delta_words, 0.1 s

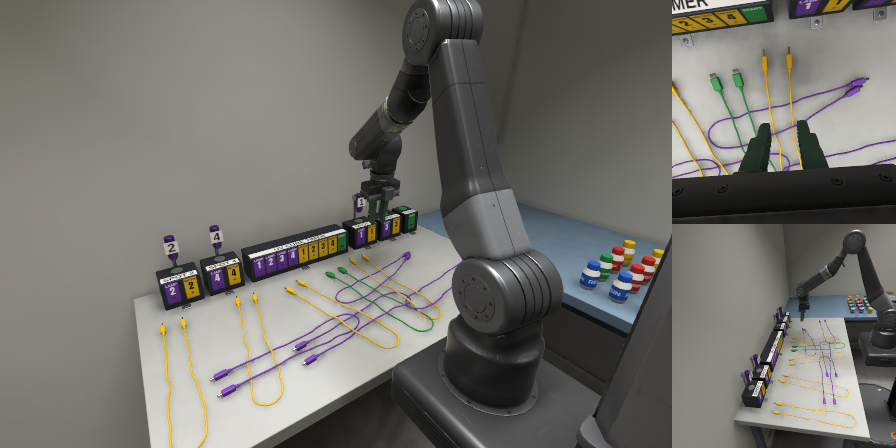R 119 396 936, -5 99 9, 86 0 50, 27. Base. Camera 585, -1 40 91, 100 2 0

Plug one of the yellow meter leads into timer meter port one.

R left 23 down 50 away 17 tipaway 2 cw 1 tipleft 2 B500500500
